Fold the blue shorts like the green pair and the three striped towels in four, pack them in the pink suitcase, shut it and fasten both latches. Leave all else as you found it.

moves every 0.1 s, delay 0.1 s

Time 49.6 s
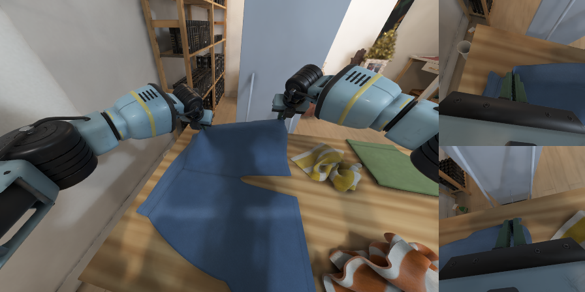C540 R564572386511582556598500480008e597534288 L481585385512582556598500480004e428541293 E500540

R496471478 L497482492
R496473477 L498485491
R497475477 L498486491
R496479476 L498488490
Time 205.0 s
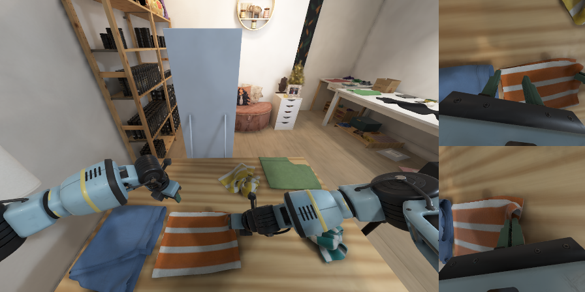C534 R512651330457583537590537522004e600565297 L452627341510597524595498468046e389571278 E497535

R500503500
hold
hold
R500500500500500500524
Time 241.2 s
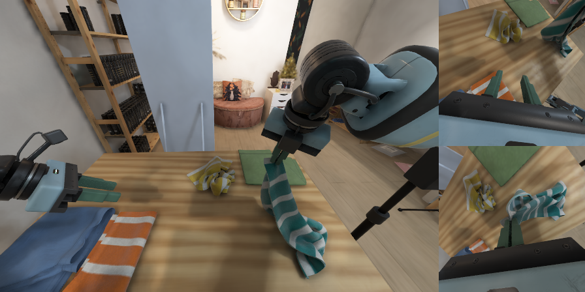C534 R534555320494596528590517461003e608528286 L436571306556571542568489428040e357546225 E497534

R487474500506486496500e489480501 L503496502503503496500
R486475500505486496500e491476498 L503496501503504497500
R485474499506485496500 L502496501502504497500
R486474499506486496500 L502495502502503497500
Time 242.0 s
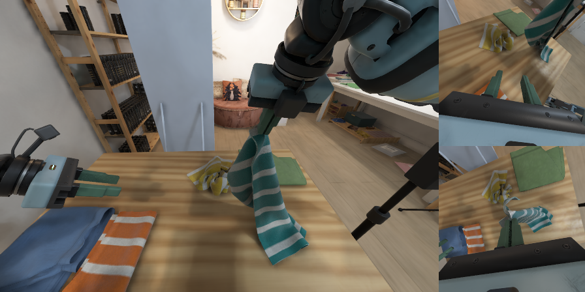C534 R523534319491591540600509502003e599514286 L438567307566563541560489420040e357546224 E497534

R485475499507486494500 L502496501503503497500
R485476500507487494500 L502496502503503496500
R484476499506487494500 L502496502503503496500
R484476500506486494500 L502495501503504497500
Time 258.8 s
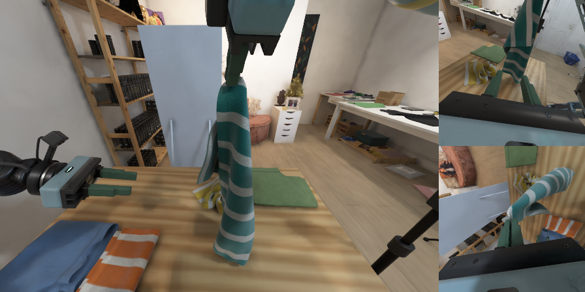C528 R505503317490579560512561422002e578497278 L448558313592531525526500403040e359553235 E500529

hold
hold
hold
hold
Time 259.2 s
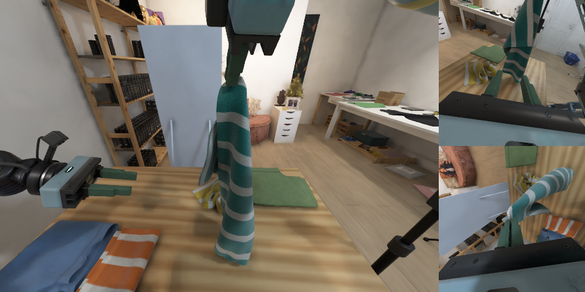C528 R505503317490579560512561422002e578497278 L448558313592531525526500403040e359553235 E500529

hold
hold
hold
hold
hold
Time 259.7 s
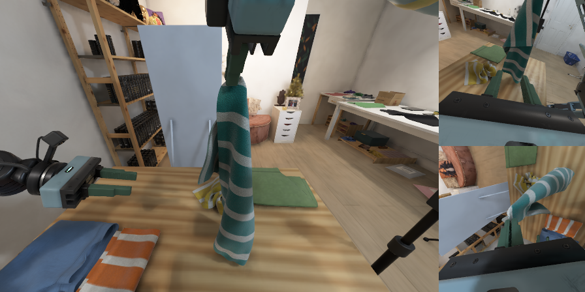C528 R505503317490579560512561422002e578497278 L448558313592531525526500403040e359553235 E500529

hold
hold
hold
hold
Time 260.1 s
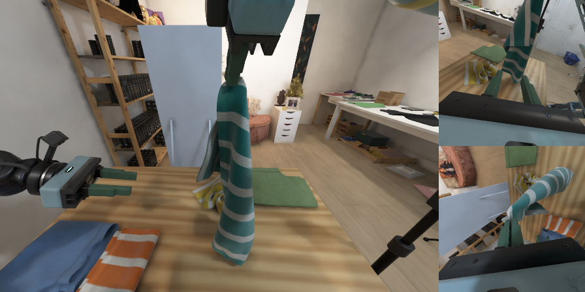C528 R505503317490579560512561422002e578497278 L448558313592531525526500403040e359553235 E500529

hold
hold
hold
hold
hold
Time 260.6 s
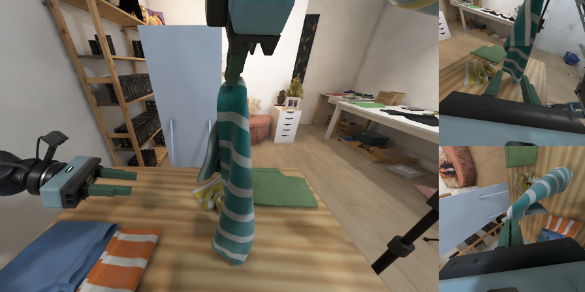C528 R505503317490579560512561422002e578497278 L448558313592531525526500403040e359553235 E500529

hold
hold
hold
hold
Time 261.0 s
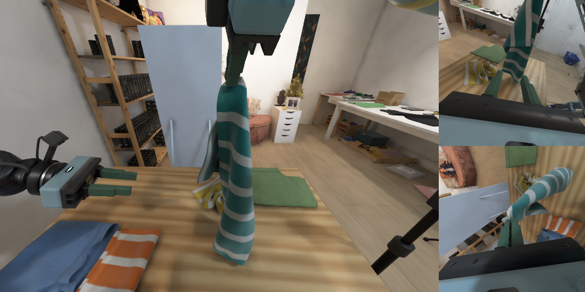C528 R505503317490579560512561422002e578497278 L448558313592531525526500403040e359553235 E500529

hold
hold
hold
hold
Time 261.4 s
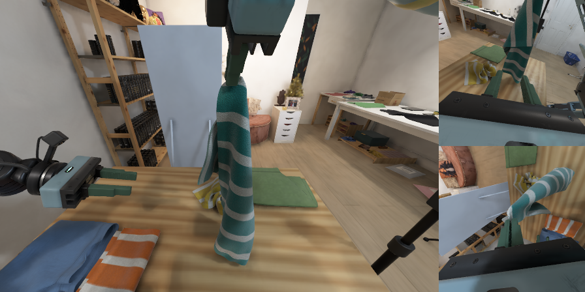C528 R505503317490579560512561422002e578497278 L448558313592531525526500403040e359553235 E500529

hold
hold
hold
hold
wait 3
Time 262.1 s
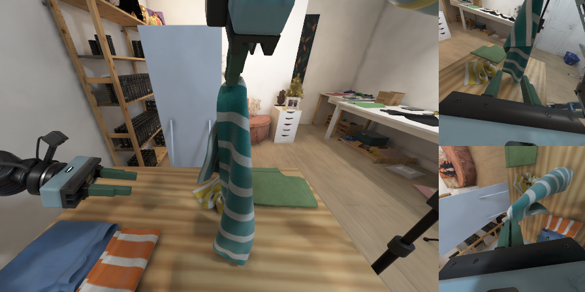C528 R505503317490579560512561422002e578497278 L448558313592531525526500403040e359553235 E500529

hold
hold
hold
hold
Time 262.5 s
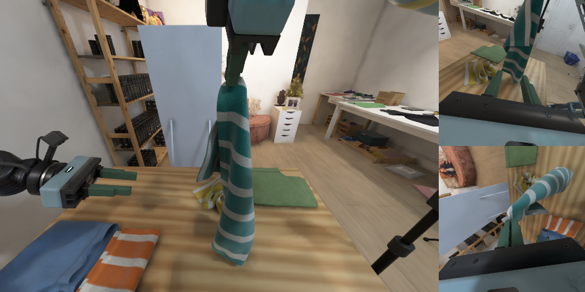C528 R505503317490579560512561422002e578497278 L448558313592531525526500403040e359553235 E500529

hold
L514496498499495501503
L527492495499490502500
L532490494499488503500
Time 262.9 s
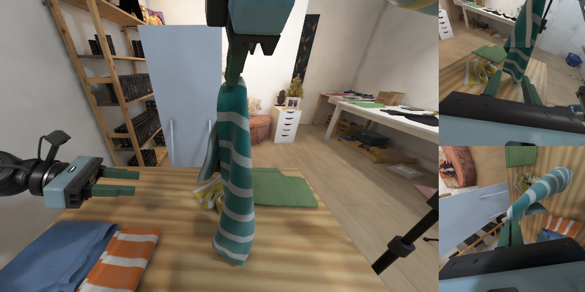C528 R505503317490579560512561422002e578497277 L454556312589533531533500405043e359552236 E500529

R501499500 L531490494499487503500
L529491495499487502500e504486513
L527492495499488502500e506484516
L526491495499489502500e510486521
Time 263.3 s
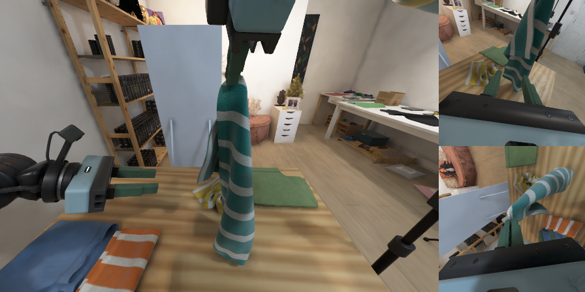C528 R505503317490579560512561422002e578497277 L467552310581536546549500413043e361546241 E500529

L527491495499489502500e512491526
R500501500500501501500 L527492495498488502500
L528490495499487502500
L526490496499488501500
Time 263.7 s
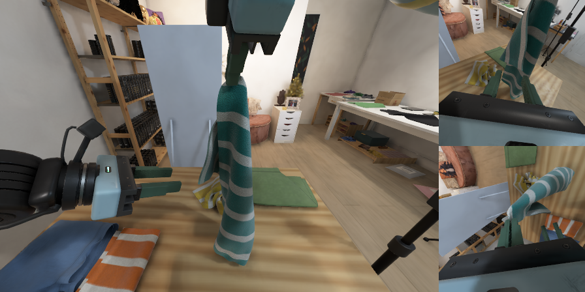C528 R505503317490579560511561422002e578497277 L477549308573540556561500421043e365544251 E500529

L516494498500492500500
L504498499500497500500
L499500500
L499500500
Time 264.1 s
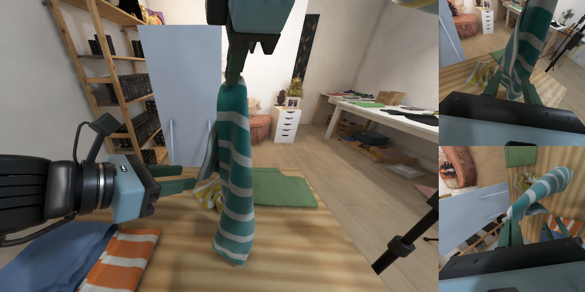C528 R505503317489579560511561422002e578497277 L483547307567540562568500427043e372541261 E500529

hold
hold
hold
hold
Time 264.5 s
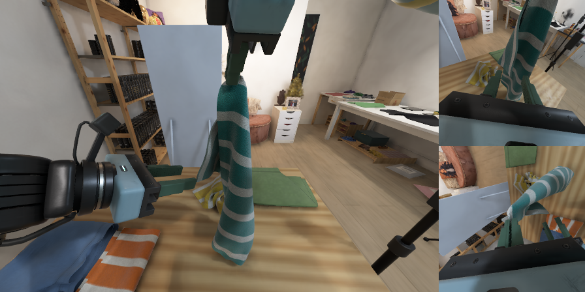C528 R505503317489579560511561422002e578497277 L483547307567540562568500427043e372541261 E500529

hold
hold
hold
hold
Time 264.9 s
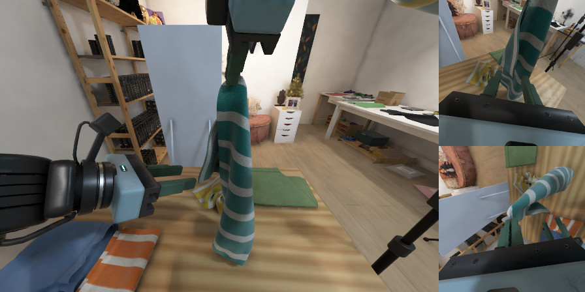C528 R505503317489579560511561422002e578497277 L483547307567540562568500427043e372541261 E500529

hold
hold
hold
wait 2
L506503505
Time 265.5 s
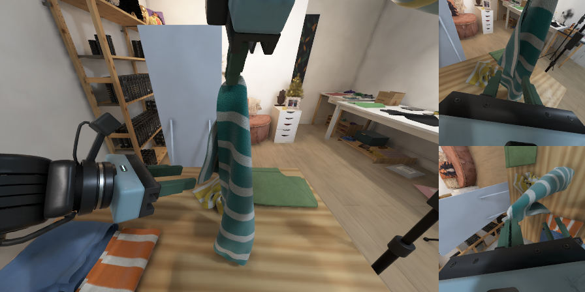C528 R505503317489579560511561422002e578497277 L483547307567540562568500427043e372541261 E500529

L511507510
L514509512
L514508512
L514508512
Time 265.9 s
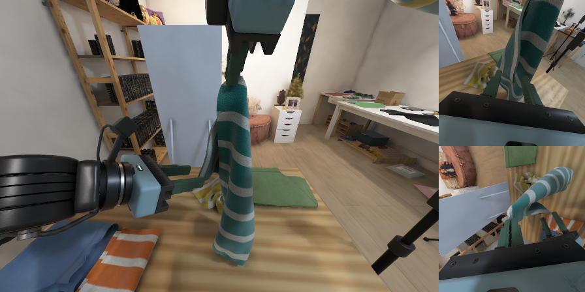C528 R505503317489579560511561422002e578497277 L487550311567541562568500427043e375543265 E500529

L513508511
L508505507e507500507
hold
L500499500
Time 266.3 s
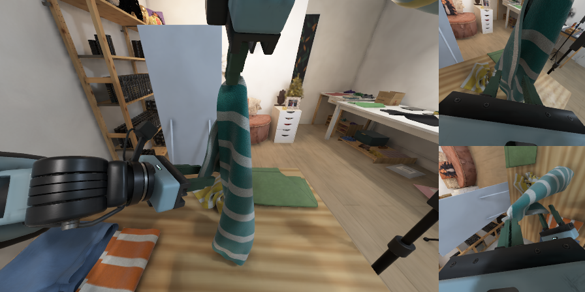C528 R505503317489579560511561422002e578497277 L492553315567541562568500427043e380545270 E500529

hold
hold
hold
hold
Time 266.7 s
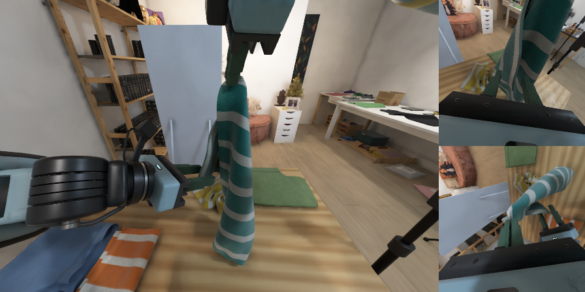C528 R505503317489579560511561422002e578497277 L492553315567541562568500427043e380544270 E500529

L500499500
hold
hold
hold
L500500500500500500460
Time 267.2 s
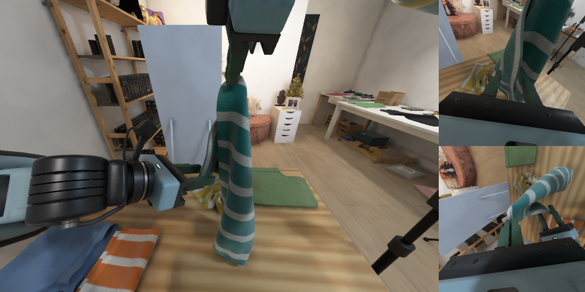C528 R505503317489579560511561422002e578497277 L492552315567541562568500427043e380544270 E500529

L500500500500500500460
L500500500500500500463
hold
hold
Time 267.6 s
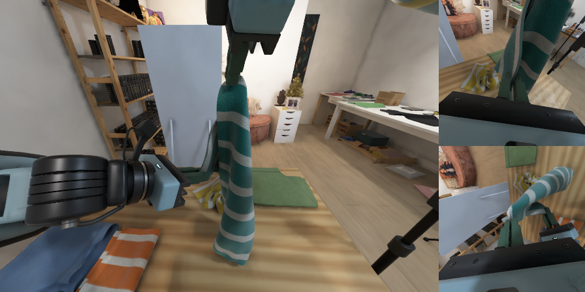C528 R505503317489579560511561422002e578497277 L492552315567541562568500427004e380544270 E500529

hold
hold
hold
hold
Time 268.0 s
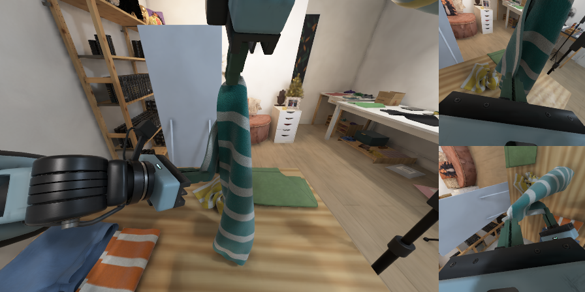C528 R505503317489579560511561422002e578497277 L492552315567541562568500427003e380544270 E500529

hold
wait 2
R501500502501494495500 L495499501500501503500
R502501503502488490500 L490498503500501506500
R503502504502486488500 L488497504501502508500
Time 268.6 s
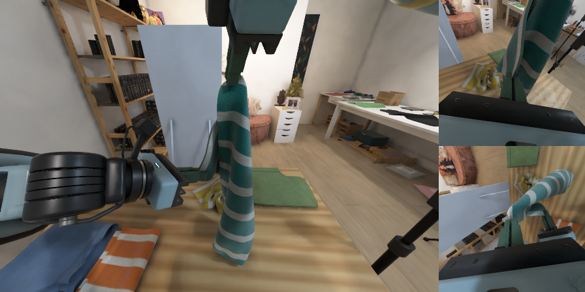C528 R505503317490579561519561423002e578497277 L490552316566542562567502426003e380543270 E500529

R503502504501486488500 L489497504501502508500
R502501504501486488500 L489497505501501508500
R502501503501486488500 L489497504501501508500
R502502503502485488500 L489496504500502508500
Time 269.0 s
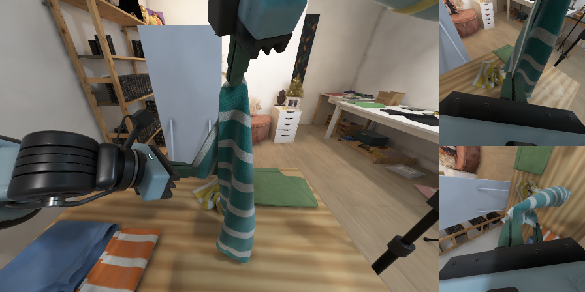C528 R506504319491579560548556433002e579498278 L485551317562550561564512424003e378538267 E500529

R503502504502485488500 L489495504500502507500
R503502504501486488500 L489495504501502507500
R502501503501486488500 L489495504501501508500
R502501503501486488500 L490495504501501508500e500488497
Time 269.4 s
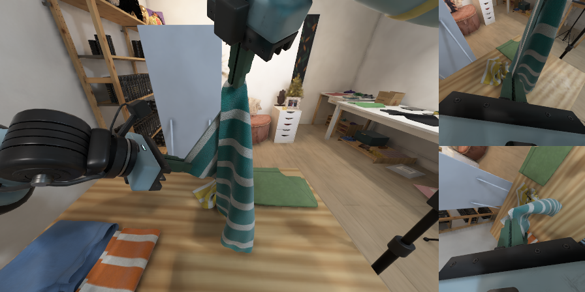C528 R507504321492580560568549445002e579498278 L481549319559555559561518423003e377536266 E500529

R502501504501486488500 L491494504501502508500
R503501504501486488500 L490494504501502508500
R502501503502485488500 L490493504501502508500
R502502503501485489500 L491493504501502507500
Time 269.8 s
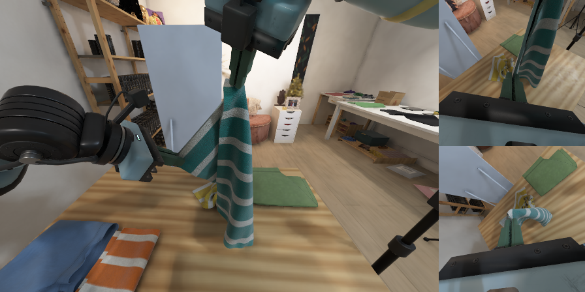C528 R508505322493580560587534465002e579499278 L476546321553562558556526421003e377531264 E500529

R502502504501486489500 L491493504501502508500
R503501504501486488500 L491493505501501508500
R502501504501486488500 L492492504500501508500
R502501504501486488500 L492492504500502507500
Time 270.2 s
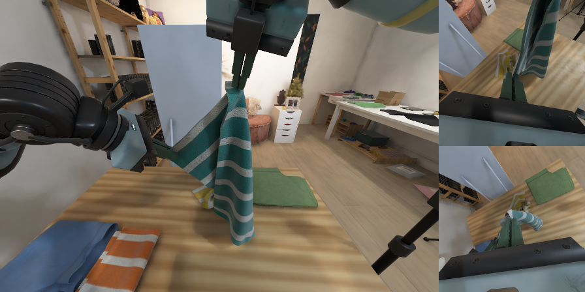C528 R509505324494580560596521482002e580499278 L473543322548566558552532421003e378528264 E500529

R502502504501485489500 L492492504501502507500
R503502503501485489500 L492492504501502508500
R503502503501486489500 L492490504501502508500
R502501504501486488500 L492491504501501508500
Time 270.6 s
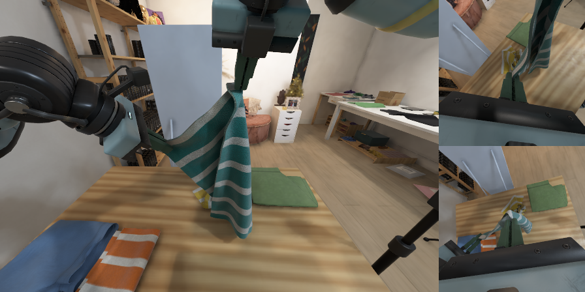C528 R510506325494580559600503506002e580500279 L469539324541572557544539419003e380524265 E500529

R502501504500485488500 L492491504501501508500
R502501503500485488500 L493490504501502508500
R503501503501486489500 L494490505501502507500
R502501504501486489500 L494489504501502507500
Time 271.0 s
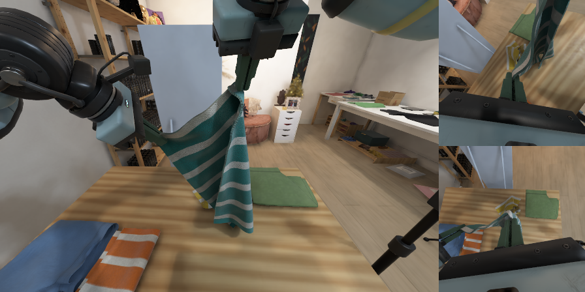C528 R511507327495581559596487525002e580500279 L466535325535575557539544419003e381522266 E500529

R502502504500485488500 L494489504500502508500
R502502503500485488500 L494489504501501508500
R502501503501485489500 L494489504501501508500
R502501504501486489500 L495489504501502508500
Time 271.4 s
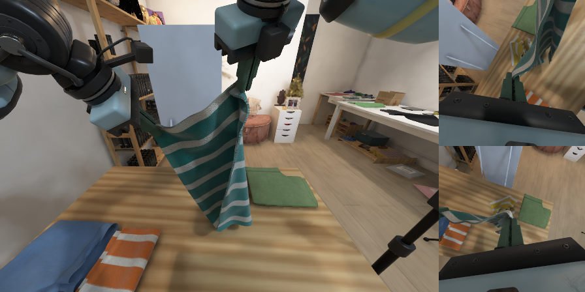C528 R512507329496581559583470547002e581500279 L463530327527578556531549418003e385517267 E500529

R503502504500486489500 L496488504501502508500
R503502504500485488500 L495488505501502508500e508487500
R503501504500485489500 L496488504501502507500
R502501503500485489500 L496487504501501507500
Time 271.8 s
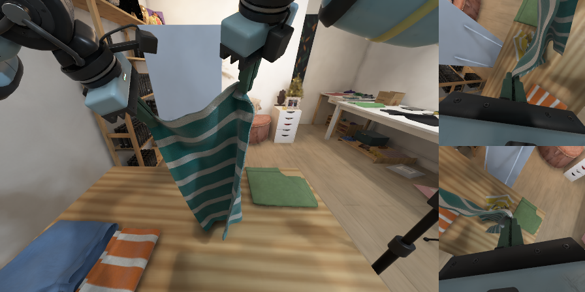C528 R513508330497581558567458561002e581501279 L461525329520580556524552418003e387514267 E500529

R502502503500486489500 L496488504500501508500
R502502504500486488500 L497487504501502508500
R502501504500485488500 L498487504501502508500
R502501503500485489500 L498487504501502508500
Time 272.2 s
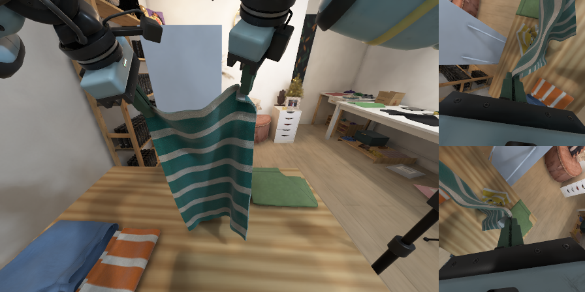C528 R514509332498582558541448575002e581501280 L460520331512582557515555418003e392508268 E500529

R503501503500485489500 L498487504501502507500
R503502504500485489500 L498486504501502507500
R502502504500485489500 L499486504501501508500
R502502504500485489500 L500486505501501508500
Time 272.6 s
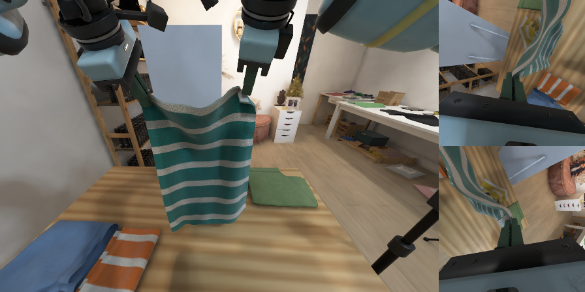C528 R515510333498582557518444581002e581501280 L459514332505582557507557418003e396505269 E500529

R503501504500487489500 L500487504501502507500
R502500502500492493500 L499492502500501505500
R500500500
R499500499500499500500 L500499500
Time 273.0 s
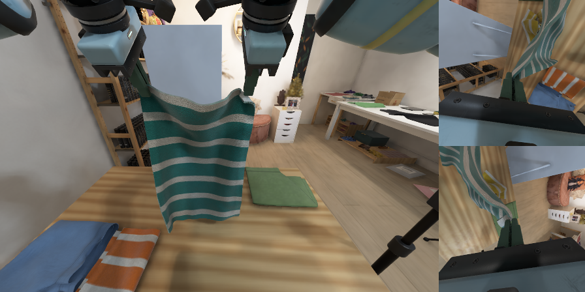C528 R516510335499582557499443582002e581502280 L459510334499582557501557418003e401501269 E500529

R500500500
hold
L500500500
hold
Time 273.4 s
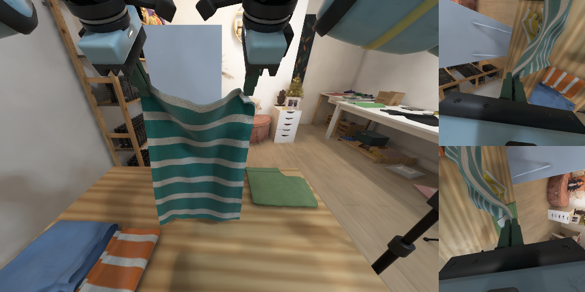C528 R516510334499582557499443582002e581502280 L459510334499582557502557418003e401501269 E500529

hold
hold
hold
hold
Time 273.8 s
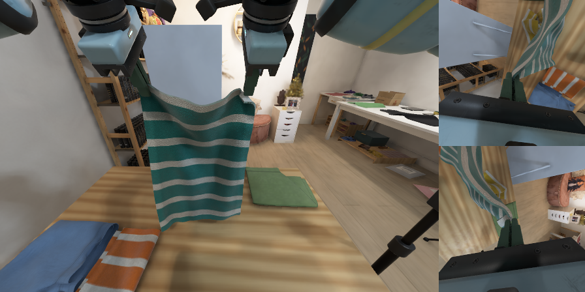C528 R516510335499582557499443582002e581502280 L459510334499582557502557418003e401501269 E500529

hold
hold
hold
hold
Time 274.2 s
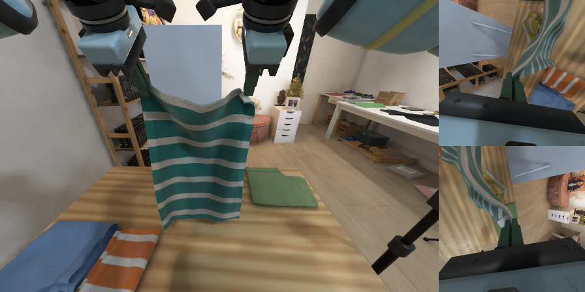C528 R516510335499582557499443582002e581502280 L459510334499582557502557418003e401501269 E500529

hold
hold
hold
hold
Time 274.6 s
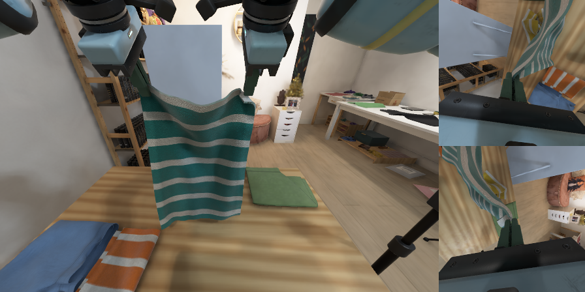C528 R516510334499582557499443582002e581502280 L459510334499582557502557418003e401501269 E500529

hold
hold
hold
hold
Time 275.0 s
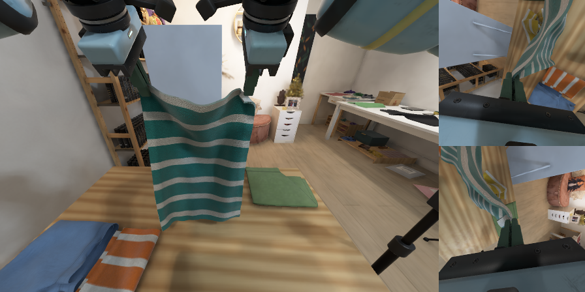C528 R516510334499582557499443582002e581502280 L459510334499582557502557418003e401501269 E500529

hold
hold
hold
hold
